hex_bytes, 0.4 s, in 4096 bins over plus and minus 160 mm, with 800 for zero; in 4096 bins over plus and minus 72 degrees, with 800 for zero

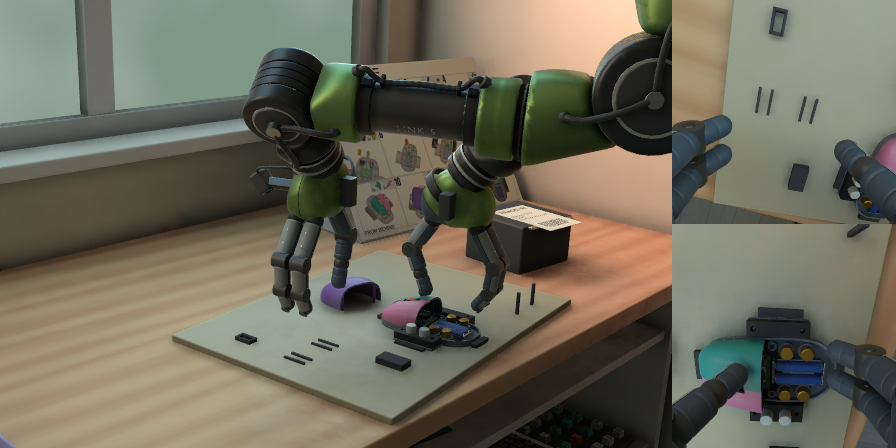R 155 399 1067, -1 100 1, 88 1 -48, 56, tips 0 -35 145, 12 39 147, -12 39 146. L -9 365 975, 0 100 0, 51 0 86, 74, tips 0 46 146, 12 -45 147, -12 -45 147. Base. Camera 457, 1 29 96, 100 -3 0

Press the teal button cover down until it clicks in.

80F80E89E8008008007A18007D58018008008008008008007FC8047FC8008008006A8800800800800800800800800800800800800
